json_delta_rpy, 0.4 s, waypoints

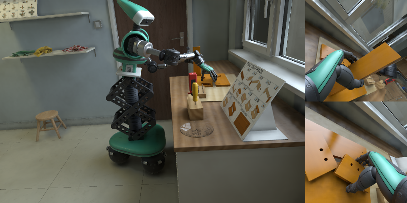R 597 -149 784, 0 0 -100, 88 -47 0, 84, tips 15 -3 125, 21 94 128, 4 97 126, -13 98 122, -27 96 107. L 551 58 892, -23 -97 -1, -97 23 0, 54, tips 15 -11 124, 24 -80 125, 6 -80 125, -10 -43 56, -22 -42 51. Base. Camera 184 -1836 1291, -2 93 -36, 100 -1 -9

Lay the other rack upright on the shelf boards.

{"right": {"position": {"x": -0.2, "y": -0.2, "z": 0.3}, "grip": 0.69, "thumb": {"thumb_x": 0.2, "thumb_y": 8.6, "thumb_z": 0.0}, "index": {"index_x": 0.0, "index_y": -6.0, "index_z": -1.9}, "middle": {"middle_x": 0.0, "middle_y": -10.2, "middle_z": -0.5}, "ring": {"ring_x": 0.5, "ring_y": -10.6, "ring_z": 0.0}, "little": {"little_x": -0.5, "little_y": -8.7, "little_z": 2.3}}, "left": {"position": {"x": 0.1, "y": -0.2, "z": 0.2}, "rotation": {"roll": 0.0, "pitch": -0.1, "yaw": 0.0}, "grip": 0.41, "thumb": {"thumb_x": 1.4, "thumb_y": -31.0, "thumb_z": -6.0}, "index": {"index_x": -0.9, "index_y": 14.9, "index_z": -2.5}, "middle": {"middle_x": -0.8, "middle_y": 14.9, "middle_z": -4.1}, "ring": {"ring_x": -0.3, "ring_y": 0.5, "ring_z": -0.2}, "little": {"little_x": 0.5, "little_y": 0.4, "little_z": 0.3}}, "base": {"forward": 0.1, "left": 0.0, "turn_left": 0.0}}
